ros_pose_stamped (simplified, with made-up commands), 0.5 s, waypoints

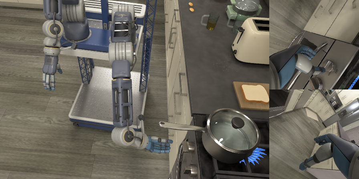R 628 -80 987, 0 0 -100, 100 0 0, 81, tips 13 -10 103, 18 89 104, 3 90 105, -11 90 102. L 777 438 853, -9 100 -1, 21 2 98, 50, tips 13 -7 105, 17 -71 105, 3 -68 105, -11 -67 103. Camera 1255 335 1721, -65 -7 -75, -15 99 4
right_pose: {position: {x: 0.6282, y: -0.0796, z: 0.9866}, orientation: {x: -0.707, y: -0.707, z: 0.001, w: 0.001}}
right_gripper: {position: 0.0806}
right_thumb: {thumb_x: 0.0125, thumb_y: -0.0103, thumb_z: 0.1033}
right_index: {index_x: 0.0178, index_y: 0.0890, index_z: 0.1043}
right_middle: {middle_x: 0.0033, middle_y: 0.0896, middle_z: 0.1053}
right_ring: {ring_x: -0.0106, ring_y: 0.0899, ring_z: 0.1022}
left_pose: {position: {x: 0.7768, y: 0.4382, z: 0.8528}, orientation: {x: -0.043, y: -0.708, z: -0.697, w: 0.107}}
left_gripper: {position: 0.0503}
left_thumb: {thumb_x: 0.0129, thumb_y: -0.0069, thumb_z: 0.1046}
left_index: {index_x: 0.0169, index_y: -0.0712, index_z: 0.1054}
left_middle: {middle_x: 0.0033, middle_y: -0.0685, middle_z: 0.1055}
left_ring: {ring_x: -0.0105, ring_y: -0.0674, ring_z: 0.1028}

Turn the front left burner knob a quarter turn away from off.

right_pose: {position: {x: 0.6281, y: -0.0798, z: 0.9866}, orientation: {x: -0.707, y: -0.707, z: 0.000, w: 0.000}}
left_pose: {position: {x: 0.7790, y: 0.4074, z: 0.8527}, orientation: {x: -0.042, y: -0.708, z: -0.697, w: 0.107}}
left_gripper: {position: 0.0526}
left_thumb: {thumb_x: 0.0129, thumb_y: -0.0062, thumb_z: 0.1047}
left_index: {index_x: 0.0170, index_y: -0.0719, index_z: 0.1054}
left_middle: {middle_x: 0.0033, middle_y: -0.0722, middle_z: 0.1053}
left_ring: {ring_x: -0.0105, ring_y: -0.0719, ring_z: 0.1018}
